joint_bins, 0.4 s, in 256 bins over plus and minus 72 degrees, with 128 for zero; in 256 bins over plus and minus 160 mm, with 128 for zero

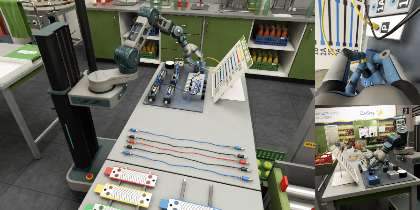R joints -28 -34 39 91 51 31 -108, 619 354 926, 63 -24 -74, -49 62 -61, 10, tips 0 -19 156, 9 0 151, 0 9 151, -18 0 156. Torso joints 567. Base. Camera 572 -1043 1584, -14 80 -59, 99 17 -1

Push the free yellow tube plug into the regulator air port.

128 128 128 127 128 128 128 0 129 128 128 128 128 128 128 128 128 128 128 128 128 128 128 128
